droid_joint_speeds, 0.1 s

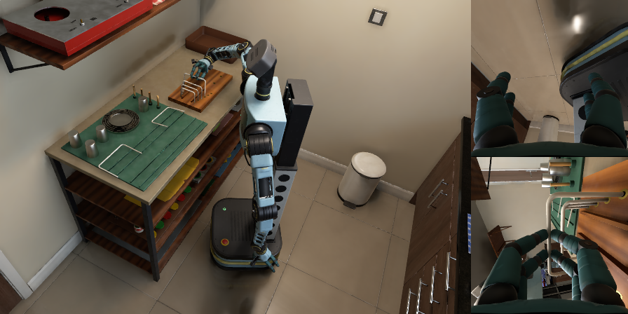R joints 79 94 -116 58 7 98 -120, 356 -520 978, 46 87 -16, -11 -12 -99, 0, tips 19 -8 131, 19 9 131, -19 8 131, -19 -8 130. L joints -13 33 -75 44 -124 17 -21, -64 328 419, -31 -5 -95, 70 -68 -19, 112, tips 19 66 131, 19 -66 131, -19 -66 131, -19 66 131. Torso joints 683. Base. Camera 292 1220 2128, -9 -69 -72, -99 3 10

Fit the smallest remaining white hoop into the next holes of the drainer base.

[-0.02, -0.04, -0.03, -0.06, 0.04, 0.03, -0.02, 1.00, 0.000, 0.000, 0.000, 0.000, 0.000, 0.000, 0.000, 0.000, 0.000, 0.000, 0.000, 0.000, 0.00, 0.00, 0.00, 0.00, 0.00, 0.00, 0.00, 0.00, 0.000, 0.000, 0.000, 0.000, 0.000, 0.000, 0.000, 0.000, 0.000, 0.000, 0.000, 0.000, 0.000, 0.000, 0.000, 0.00]
